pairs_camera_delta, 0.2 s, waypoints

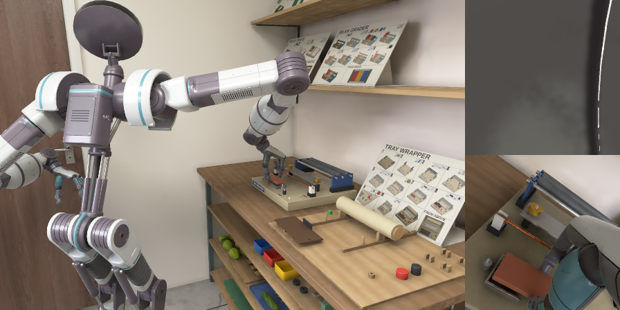R 206 101 1626, 2 97 24, 94 -11 33, 24, tips 21 25 153, 23 84 155, 9 56 79. L -761 203 1564, 19 96 -20, -98 20 7, 93, tips 21 -1 153, 30 -115 154, 6 -115 154. Base. Camera 1397, -2 -97 -24

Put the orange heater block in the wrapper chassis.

R: position x=+0 y=+3 z=+1 rotation rx=+0.5 ry=+0.5 rz=+0.2 grip=-15 thumb thumb_x=+2 thumb_y=+24 thumb_z=-5 index index_x=+4 index_y=-23 index_z=-7 middle middle_x=+0 middle_y=+0 middle_z=+0 | L: position x=+0 y=+0 z=+0 grip=+1 thumb thumb_x=+0 thumb_y=+0 thumb_z=+0 index index_x=+0 index_y=+0 index_z=+0 middle middle_x=+0 middle_y=+0 middle_z=+0 | base forward=+0 left=+0 turn_left=+0.0
